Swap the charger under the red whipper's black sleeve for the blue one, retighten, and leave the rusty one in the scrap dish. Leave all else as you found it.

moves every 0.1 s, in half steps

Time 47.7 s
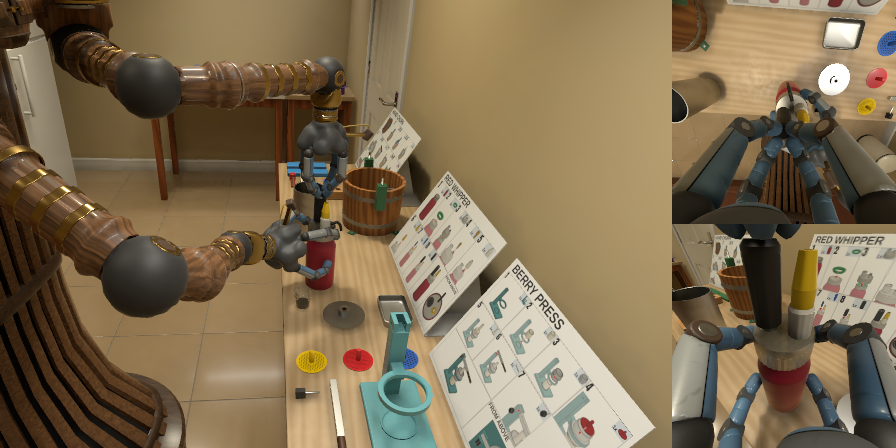C528 R496661528566532568535567434096t500442678i558501678m505557678r444495678e438592388 L496623534500600500576500435014t500517679i518500678m500483679r483500679e419547463

Rt502520494 L497500503500592500500e507496506
Rt502520494 L499500503498592501500
Rt502520495 L499500503500592500500
Rt502520495 L499498503500594500500e503502501
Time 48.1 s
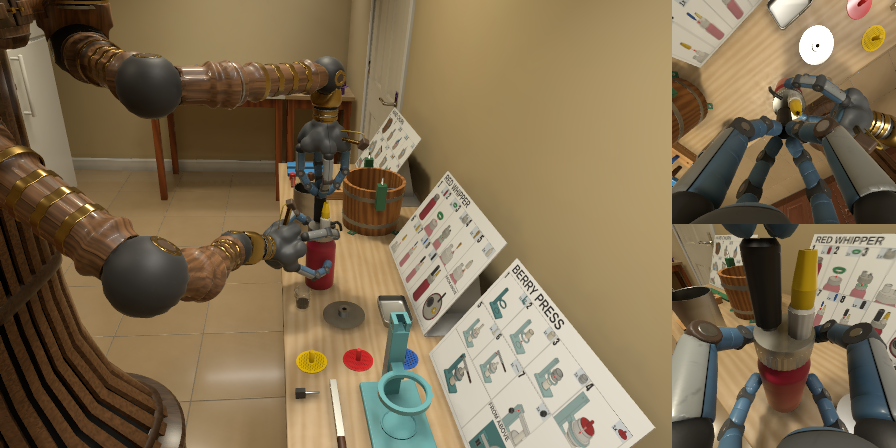C528 R496661528566532568535567434096t500442678i558501678m505557678r444494678e438592388 L496623534500600500514500401014t500517679i518500679m500483679r483500679e419547463

Rt502520494 L496500501500594500500
Rt502520494 L497500503498592501500e507500506
Rt502520494 L497502503498592501500
Rt502520495 L499498503500592500500e506500504
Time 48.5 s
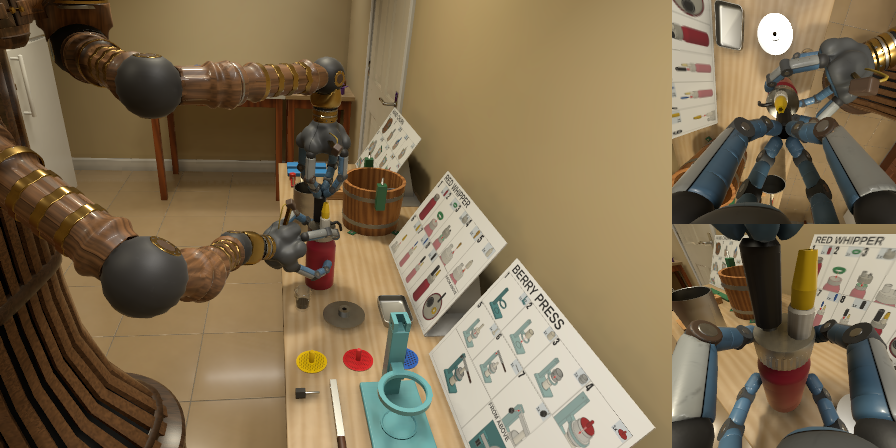C528 R496661528566532568535567434096t500442678i558501678m505557678r444494678e438592388 L496623534500600500444500417014t500517679i518500679m500483679r483500679e419547464

Rt502520495 L499498503500592500500
Rt502520494 L498500501500592500500e507496506
Rt502520494 L497500503500592500500
Rt502520494 L499498503500592500500
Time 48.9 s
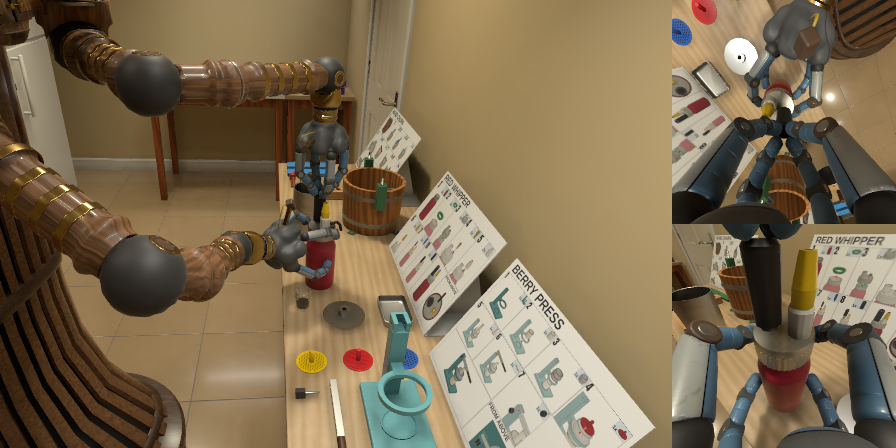C528 R496661528566532568535567434096t500442678i558501678m505557678r444495678e437592388 L496623534500600500403500474014t500517679i518500679m500483679r483500679e419546463

Rt502520495 L499500503500592500500e503500503
Rt502520495 L498500501498592501500
Rt502520494 L499498503498592501500
Rt502520494 L500498504500592500500e506502504
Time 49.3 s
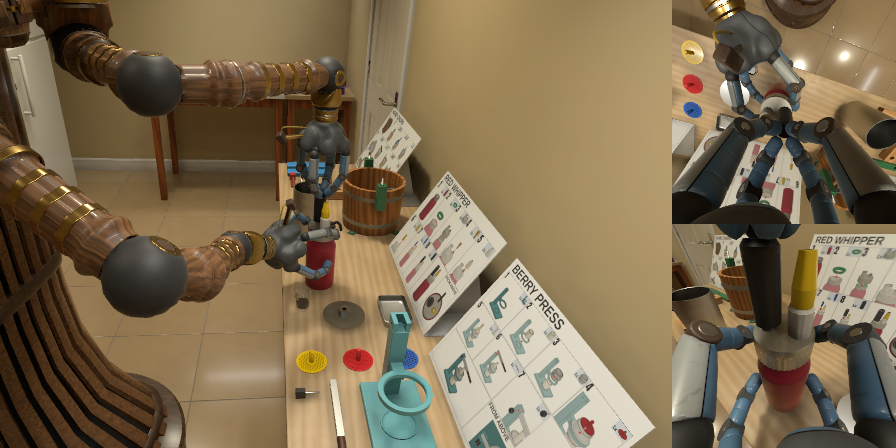C528 R496661528566532568535567434096t500442678i558501678m505557678r444494678e438592388 L496623534500600500410500544014t500517679i518500679m500483679r483500679e419547464

Rt502520494 L497500503500592500500
Rt502520495 L496500501500592500500e503496503
Rt502520495 L498500501499592498500
Rt502520494 L499496503499592498500
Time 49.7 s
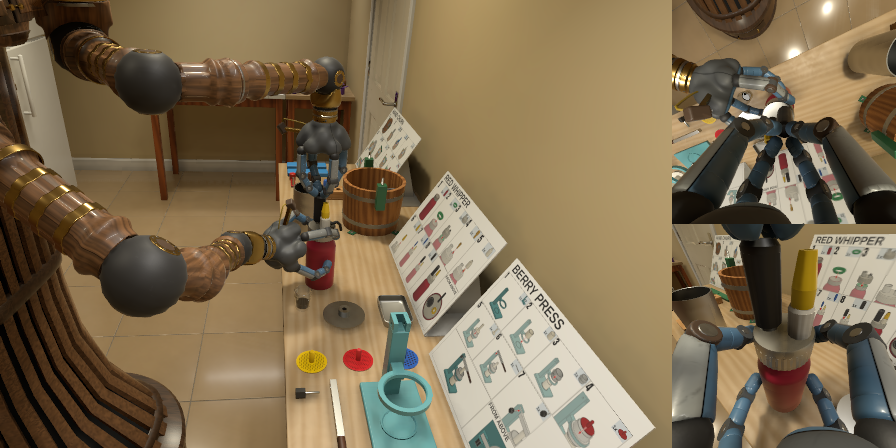C528 R496661528566532568535567434096t500442678i558501678m505557678r444494678e437592388 L496623534500600500453500589014t500517679i518500679m500483679r483500679e419546464

Rt502520494 L497498503500592500500e507500506
Rt502520494 L499500503500592500500
Rt502520495 L499498503500592500500
Rt502520495 L498498501500590500500e503502501
